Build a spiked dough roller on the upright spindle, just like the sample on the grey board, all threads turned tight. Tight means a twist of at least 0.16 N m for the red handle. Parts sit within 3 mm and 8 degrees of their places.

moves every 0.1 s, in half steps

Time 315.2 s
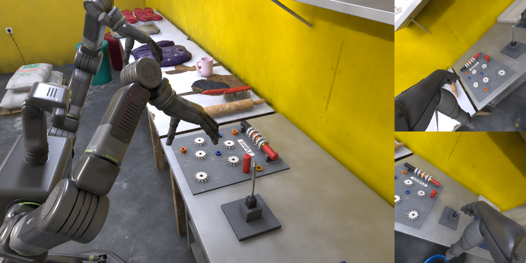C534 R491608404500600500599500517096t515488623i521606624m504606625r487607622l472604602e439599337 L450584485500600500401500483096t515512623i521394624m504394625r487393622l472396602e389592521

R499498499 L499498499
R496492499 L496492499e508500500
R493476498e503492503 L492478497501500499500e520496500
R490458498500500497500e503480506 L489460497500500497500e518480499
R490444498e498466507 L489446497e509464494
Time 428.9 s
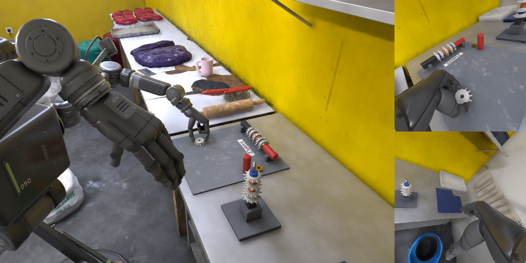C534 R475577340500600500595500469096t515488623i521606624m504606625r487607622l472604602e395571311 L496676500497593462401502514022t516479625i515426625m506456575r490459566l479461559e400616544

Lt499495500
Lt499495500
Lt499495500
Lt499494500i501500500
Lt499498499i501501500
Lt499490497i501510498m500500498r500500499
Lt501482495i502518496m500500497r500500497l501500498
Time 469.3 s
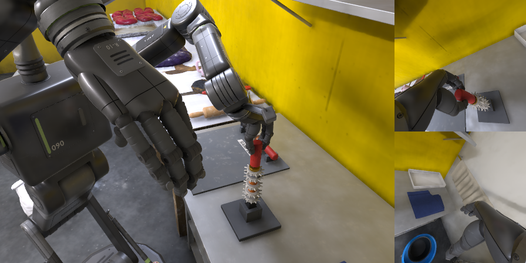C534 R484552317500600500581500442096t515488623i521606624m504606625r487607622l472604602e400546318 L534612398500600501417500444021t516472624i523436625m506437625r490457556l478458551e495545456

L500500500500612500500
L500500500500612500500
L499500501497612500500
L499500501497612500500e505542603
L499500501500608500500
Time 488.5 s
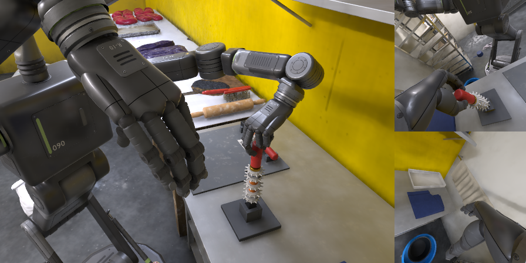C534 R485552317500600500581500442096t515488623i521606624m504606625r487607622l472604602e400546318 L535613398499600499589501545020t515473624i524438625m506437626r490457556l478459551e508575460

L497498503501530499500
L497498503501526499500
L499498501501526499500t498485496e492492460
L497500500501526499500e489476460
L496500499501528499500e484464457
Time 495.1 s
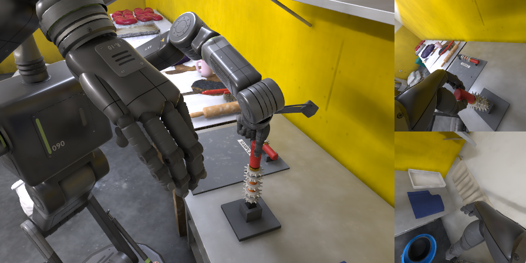C534 R485552316500600500581500442096t515488623i521606624m504606625r487607622l472604602e400546318 L534613398500600501478501402021t515471624i524436626m506435625r490460559l479460554e494549442

L499498501500616500500
L499498501500614500500e518494596
L499498501500616500500r499499499l500499498e531520612
L499498501500614500500
L499498504500614500500
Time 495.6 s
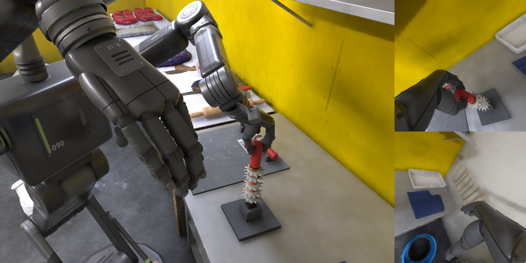C534 R485552317500600500581500442096t515488623i521606624m504606625r487607622l472604602e400546318 L534613398500600500406500465021t515471624i524436626m506435625r490458556l478458551e498549466

L497498503500614500500r500498499
L497498503500614500500e504542608
L499498501499610501500
L499498501499606501500e499544576
L499498501497600500500
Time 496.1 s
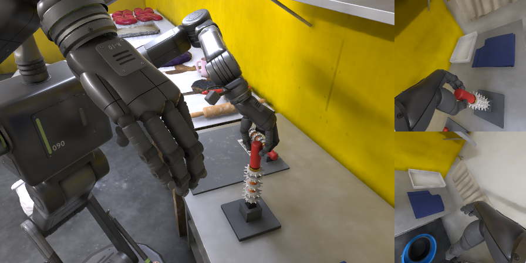C534 R485552317500600500581500442096t515488623i521606624m504606625r487607622l472604602e400546318 L534613398500600500418500557021t516471624i524435626m506435625r490457556l478458551e499558490

L500498500499594499500
L500498500500592500500
L500498500501594501500e521562496
L500498500500596503500
L499498501499600501500
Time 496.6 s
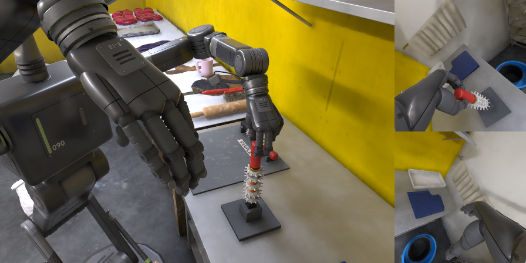C534 R485552317500600500581500442096t515488623i521606624m504606625r487607622l472604602e400546318 L534613398500600500484500599021t516471624i524435626m506435625r490457556l478458551e503571494

L497498500499606501500
L496498499500610500500
L496498499500614500500e521510396
L496498499500616500500
L496498499500614500500
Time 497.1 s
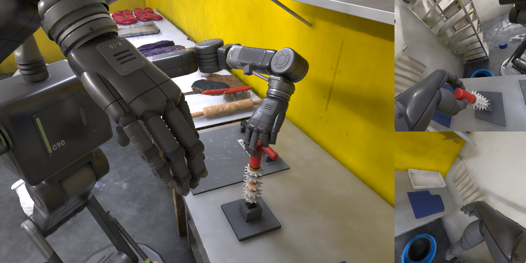C534 R485552317500600500581500442096t515488623i521606624m504606625r487607622l472604602e400546318 L535613399500600499570501572021t516471624i524435626m506435625r490457556l478458551e508576473

L494498497500590500500
L496498499501558499500
L496498501501536499500t499486496
L497498503501528499500
L496498501501528499500e492486460
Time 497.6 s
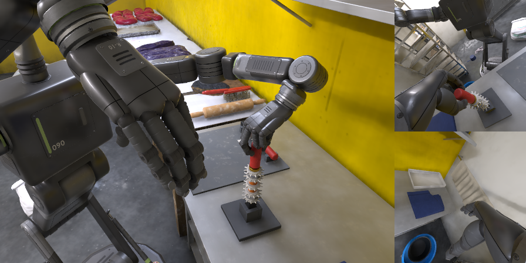C534 R485552317500600500581500442096t515488623i521606624m504606625r487607622l472604602e400546318 L534613398499600499595501530021t515471624i524436626m506435625r490457556l478458551e507577456

L497498500501528499500e489474457
L497498500501528499500e485466459
L497500500500528500500e480456453
L497498500500522500500e478460457
L499496501
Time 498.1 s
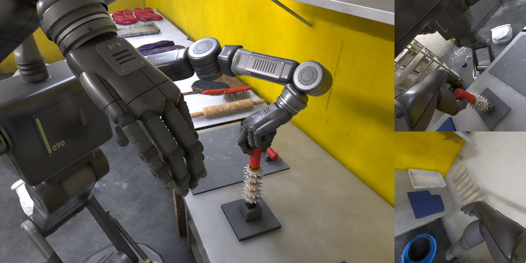C534 R485552317500600500581500442096t515488623i521606624m504606625r487607622l472604602e400546318 L534613398499600500600501505021t515471624i524436626m506435625r490457556l478458551e503568446

hold
hold
hold
L496498501500498500500t501489497i499506498m500505498
L496498501500496500500t500496499i500502499m500502499
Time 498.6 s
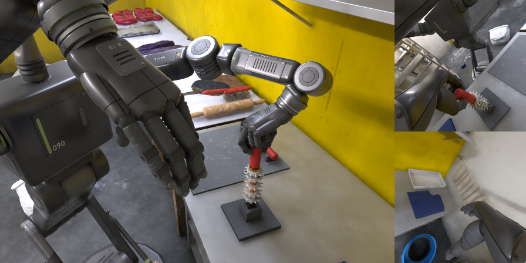C534 R485552317500600500581500442096t515488623i521606624m504606625r487607622l472604602e400546318 L534613398499600500600501504021t515471624i524436625m506435625r490457556l478458551e503567445

L497498500500492500500t500501500i500499500m500499500
L497498500500486500500t500501500i500499500m500499500e504508516
L497498503500472500500t500501500i500498500m500498500
L497498503500454500500t500502500i500497500m500498500e513506560
L497498503500426497500t500505500i500494500m500495500r500501501l500500501e517504595
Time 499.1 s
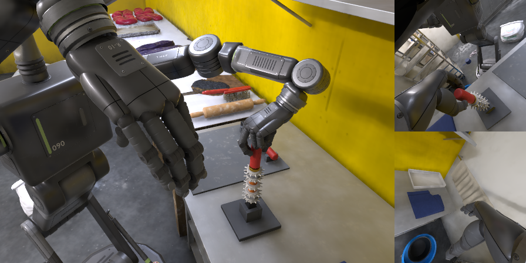C534 R485552317500600500581500442096t515488623i521606624m504606625r487607622l472604602e400546318 L534613398499600500597501524026t514474624i524433625m506432625r490457556l478458551e505568452

L497498503499402499500m500496500r500502504l500502504e516512623
L497496503499388499500r500501503l500501503
L497494503499386501500r500501506l501502505
L497496500497386500500l501500503e478478610
L496498499499386499500l500500503
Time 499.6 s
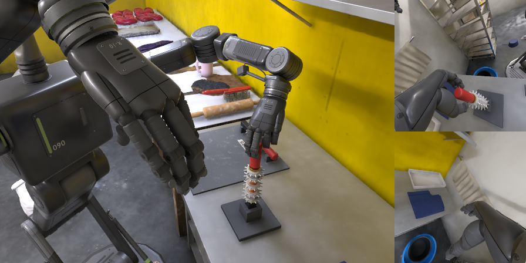C534 R485552317500600500581500442096t515488623i521606624m504606625r487607622l472604602e400546318 L535613399500600500542500591035t514478624i524428625m506428625r490459562l478460556e505567482

L496498499499394499500r500500502l500500502
L496496499497400500500r500500502e468454548
L496498499499406501500l501500501
L496496499500412500500r500501501l501500501
L496498499500416500500r500501501
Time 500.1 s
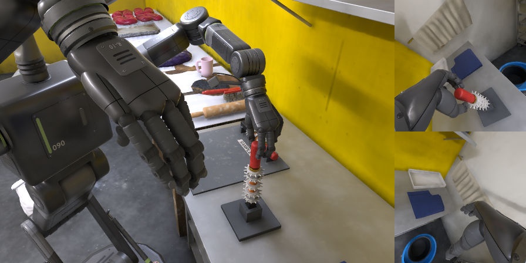C534 R485552317500600500581500442096t515488623i521606624m504606625r487607622l472604602e400546318 L534613398500600500467500594035t514478624i524428625m506428625r490459565l479460558e497555493

L497496500500416500500e481450477
L497498500500414500500e496476473
L499498499500412500500e512502466
L499498499500402500500e523516449
L499496499500392500500e525514428
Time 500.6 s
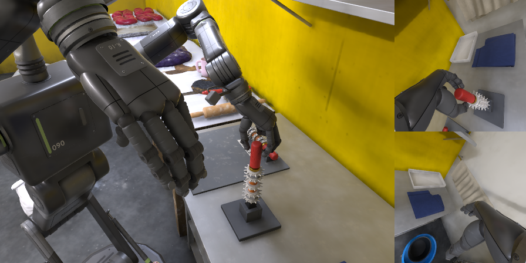C534 R485552317500600500581500442096t515488623i521606624m504606625r487607622l472604602e400546318 L534613399500600500409500540035t514478624i524428625m506428625r490460566l479460559e497550485

L499496499499386499500
L499498499501386499500
L496498499501386499500e493482387
L496498499501386501500
L496498501501384501500e492506394
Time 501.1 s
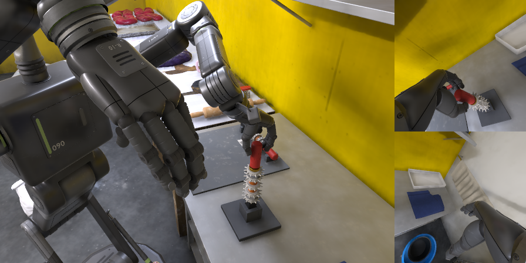C534 R485552316500600500581500442096t515488623i521606624m504606625r487607622l472604602e400546318 L535613398501600500415501447035t514478624i524428625m506428625r490460566l479460559e498548461

L496498501501384501500e490514398
L497498500500386500500e490520406
L497498500500388500500
L499498501500392500500e494536428
L497500503501400501500e480522428
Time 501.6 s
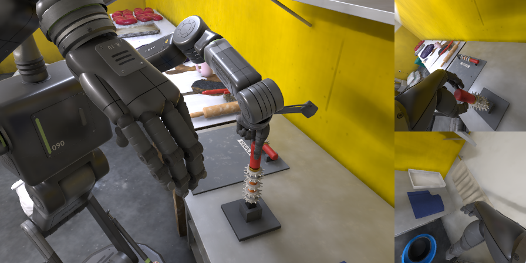C534 R485552316500600500581500442096t515488623i521606624m504606625r487607622l472604602e400546318 L534613398500600500496500400035t514478624i524428625m506428625r490460566l479460559e496554440

L499496501500434500500e478506446
L499494501499470499500
hold
hold
L499500501
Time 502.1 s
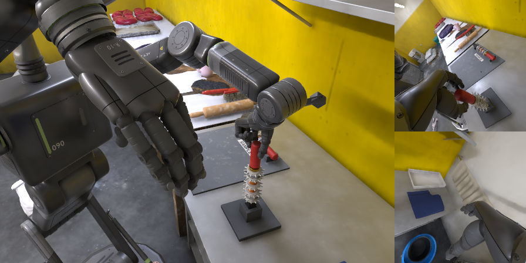C534 R485552317500600500581500442096t515488623i521606624m504606625r487607622l472604602e400546318 L534613398500600500526500404035t514478624i524428625m506428625r490460566l479460559e493554433

L499500501500500500500t501495500i500505500m500504500
Lm500505500
Lt500495500i500505500m500505500
Lt500496500i500505500m500505500
Lt500498500i500505500m500505500
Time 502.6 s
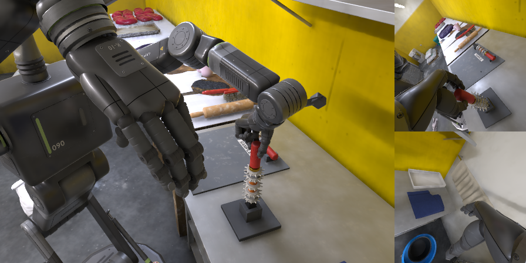C534 R485552316500600500581500442096t515488623i521606624m504606625r487607622l472604602e400546318 L534613398500600500526500404024t515473625i524434626m506434625r490460566l479460559e493555433

Lt500501500i500506500m500501500
Lt500496499i499502499m500501499
Lt501489497i499502498m500503498r500500499l500500499
Lt501487497i499503499m500505499r500500497l500500497
Lm500505498
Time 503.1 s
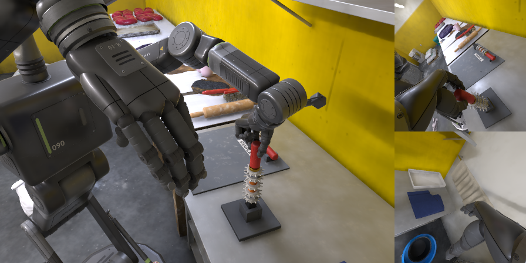C534 R485552317500600500581500442096t515488623i521606624m504606625r487607622l472604602e400546318 L534613398500600500526500404022t515472624i524436625m507435625r490460564l479460558e493555433

L499498501500508500500t501490498i499505499r500500497l501500498
L497498503500530500500r500500497l501499498e504494516
L497498503500558500500t501489497l501499498e509488536
L500498503500584500500t500490498r500500497l500500498
L500498503499600499500l500500498
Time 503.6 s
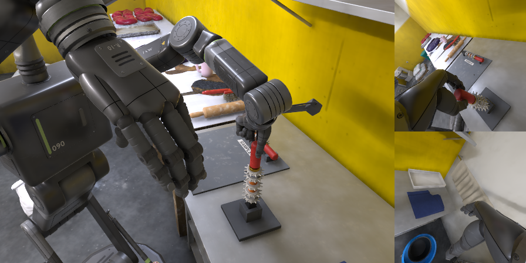C534 R485552316500600500581500442096t515488623i521606624m504606625r487607622l472604602e400546318 L534613398500600501492501400021t516472624i524436625m507436625r490460560l479460554e494552439

L500498503499608499500t499490498r500499497l500500498
L497498503500610500500t499488497l500499498
L497498503500612500500t499487496i499506498m499506498e514490592
L499498501500612500500t499485496i499507498r499499499l500499499e525516606
L499498501500610500500t499486496
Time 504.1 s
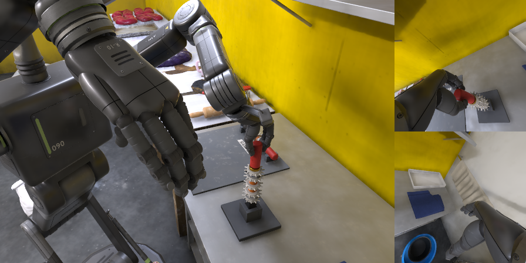C534 R485552316500600500581500442096t515488623i521606624m504606625r487607622l472604602e400546318 L534613398500600500419500441021t516471624i524436625m506436625r490459557l479459552e497547461

L500498503500610500500r500499499
L497498503500610500500r500498499
L497498503499610499500
L499498501499612499500e503548595
L500498503500608500500
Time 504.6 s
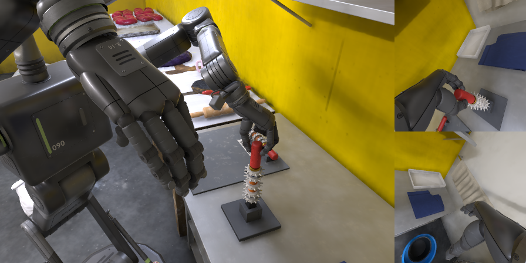C534 R485552317500600500581500442096t515488623i521606624m504606625r487607622l472604602e400546318 L534613398501600500408500540021t515471624i524436625m506436625r490457556l478458551e500556487

L499498501500602500500
L500498500499594501500
L500498500499594501500
L500498500499592501500e520566500
L499498499499596501500e526572481
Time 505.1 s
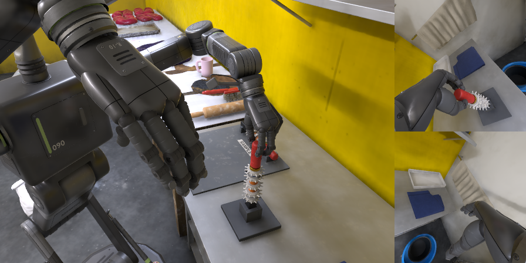C534 R485552317500600500581500442096t515488623i521606624m504606625r487607622l472604602e400546318 L534613399501600500460500592021t515471624i524436625m506435625r490457556l478458551e502569495

L499498501500600503500
L497498500500606500500
L496498499500610500500t498487496
L496498499500610500500
L496498499500612500500
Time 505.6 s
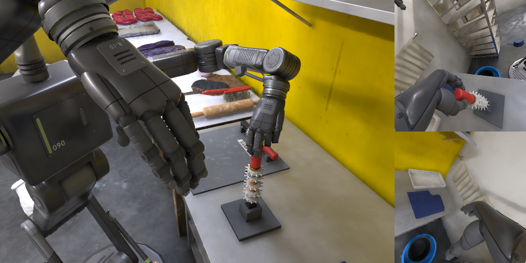C534 R485552317500600500581500442096t515488623i521606624m504606625r487607622l472604602e400546318 L535613399500600500545500589021t515471624i524436625m506435625r490457556l478458551e508579479

L496498499500594500500e504492395
L496498499500552500500
L497496500501518499500
hold
hold
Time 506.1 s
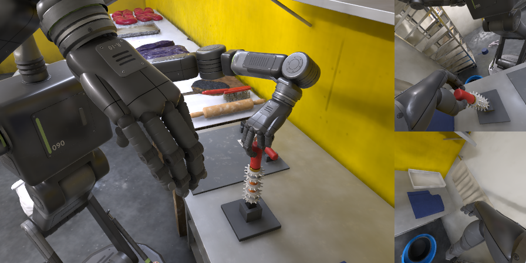C534 R485552317500600500581500442096t515488623i521606624m504606625r487607622l472604602e400546318 L534613398499600500584501555021t514471624i524436625m506435625r490457556l478458551e508578466

hold
hold
Lt499489497i499505498m500506498
L497498500500496500500t500496499i500502499m500502499
L496498501500490500500t500501500i500499500m500499500
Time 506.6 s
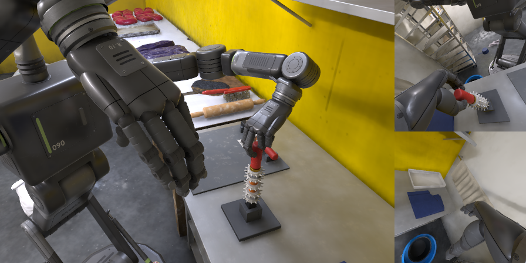C534 R485552317500600500581500442096t515488623i521606624m504606625r487607622l472604602e400546318 L535613398499600500583501556021t514472624i524436625m506435625r490457556l478458551e508578466

L496498501500484500500t500501500i500499500m500499500
L496498501500472500500t500501500i500498500m500498500
L499498501501456499500t500502500i500498500m500498500
L499496501501426499500t500505500i500494500m500495500r500501501l500500501e492494578
L497496500499402499500t501504500r500502504
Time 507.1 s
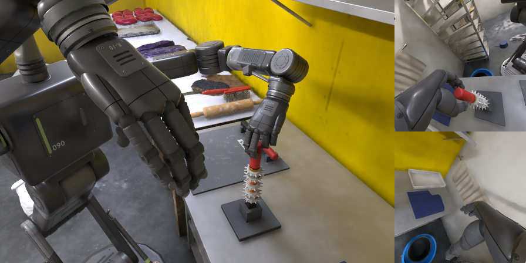C534 R485552317500600500581500442096t515488623i521606624m504606625r487607622l472604602e400546318 L535614398500600501554499584031t514476624i524430625m506430625r490458557l478458552e508578476

L496496501499388499500r500501503l501502505e479484599
L496496501497388500500r500501506l500501503
L496496499497394500500m501500500r500501505l501503504e475466560
L496498499497404500500r500500503l501502503
L496496499500406500500r500500502
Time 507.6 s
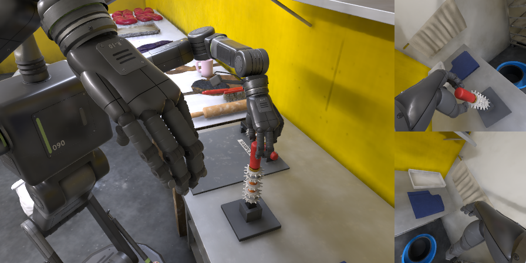C534 R485552317500600500581500442096t515488623i521606624m504606625r487607622l472604602e400546318 L535614399500600500468500595034t515478624i524428625m507429625r490459564l479462557e502572495

L496498499500406500500r500500502l500500502e489460500
L497496497500408500500
L499496499499438499500
L499496499499472499500r500500501l500499501
hold
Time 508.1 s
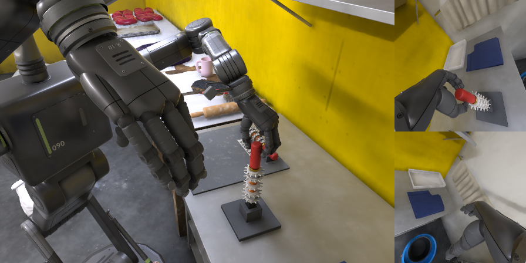C534 R485552317500600500581500442096t515488623i521606624m504606625r487607622l472604602e400546318 L535613398501600499425501566034t515478624i524428625m507429625r490460566l479461559e501565493

hold
Lt500498500i500502500m500502500
Lt500495500i500504500m500505500
Li500504500m500505500
Lt500496500i500505500m500505500
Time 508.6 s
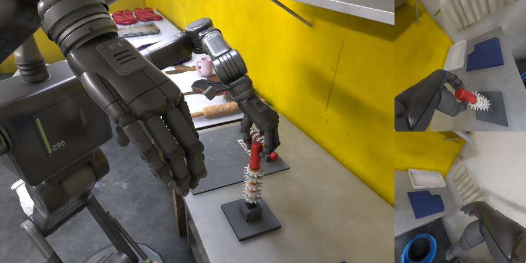C534 R485552317500600500581500442096t515488623i521606624m504606625r487607622l472604602e400546318 L535613398501600499425501567026t515473624i524432625m507433625r490459566l479461560e501565493

Lt500496500i500505500m500505500
Lt500501500i500505500m500505500
Li500499500m500505500
Lt501493499i499502499m500502499
Lt501485496i499505498m499503498r500500497l500500497
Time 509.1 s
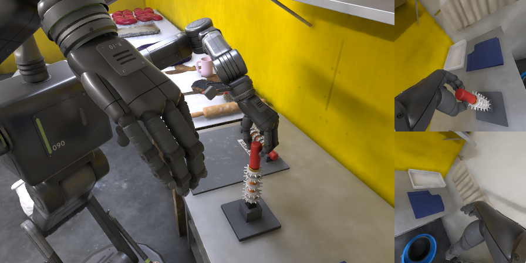C534 R485552317500600500581500442096t515488623i521606624m504606625r487607622l472604602e400546318 L535613398501600499425501567022t515473624i524435625m507438626r490459566l478461560e501565493

Li499506499l501500497
L496498501500502500500t501488497m500505498r500500497
L496498501500520500500i499508498r500500497l501499497
L496498499500544500500
L497498500501568501500t501488497r500500497l500500498
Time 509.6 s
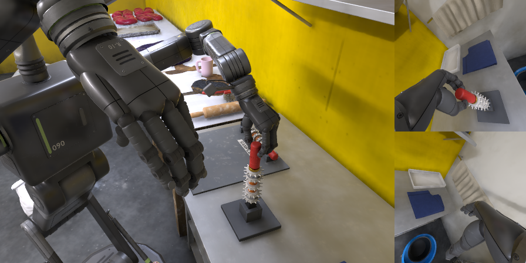C534 R485552317500600500581500442096t515488623i521606624m504606625r487607622l472604602e400546318 L534613398500600500440501580020t515472624i524435625m507438625r490460561l479460555e501567495

L497498500501584501500i499507498r500500497l500500498
L497498500500596500500
L497498500499600499500t501486496i499508498m499505498r500499497l500499498
L496498499499592499500t501484496i499509498m499506498
L496498499499578499500t501483495i499509497m500506497
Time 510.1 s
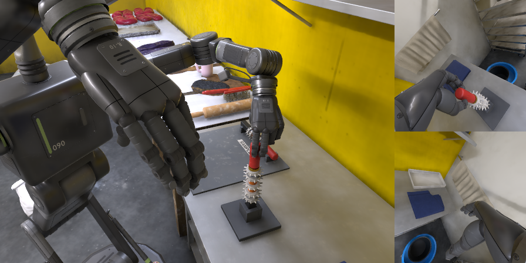C534 R485552317500600500581500442096t515488623i521606624m504606625r487607622l472604602e400546318 L534613398500600500512500599020t516471624i524435626m506439625r490459557l479459552e504575491

L494498500500568500500r499499499l500499499
L494498500500564500500t499484495i498510497
L494498500500548500500t497484495m500505498r500499499
L494498500500526500500
Lt494484495i499511497r500499499
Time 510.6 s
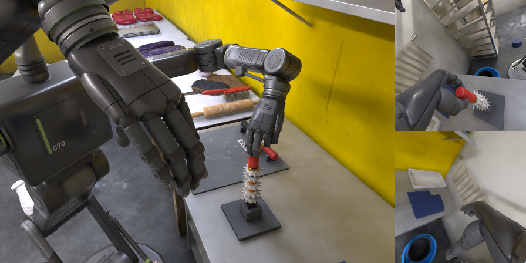C534 R485552317500600500581500442096t515488623i521606624m504606625r487607622l472604602e400546318 L534613398499600499548501588019t519471624i523434625m506440624r490458556l478458551e507578481

hold
hold
L497498500501498499500t495489497i500508498m500503499
L497498500501496499500t499497500i500502500m500501500
L497498500501492499500t500501500i500499500m500499500
L497498500500486500500t501501500i499499500m500498500
